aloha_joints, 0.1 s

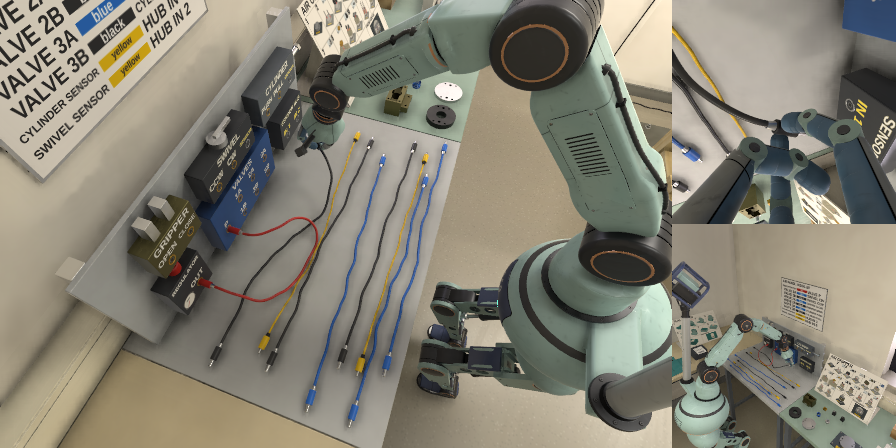R joints 11 28 92 -15 34 43, 565 -155 97, 24 -23 -94, 70 -63 33, 18, tips 0 28 101, 11 0 143, -12 2 143. Torso joints 216. Base. Camera 312 435 787, 17 -49 -86, -94 -34 1
[0.186, 0.496, 1.608, -0.268, 0.598, 0.756, 0.13, 0.000, 0.028, 0.101, 0.011, 0.000, 0.143, -0.012, 0.002, 0.143, 0.216, 0.000, 0.000, 0.000]

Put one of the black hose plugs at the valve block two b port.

[0.163, 0.472, 1.640, -0.201, 0.557, 0.576, 0.10, 0.000, 0.028, 0.101, -0.009, -0.001, 0.131, 0.008, -0.001, 0.132, 0.216, 0.000, 0.000, 0.000]
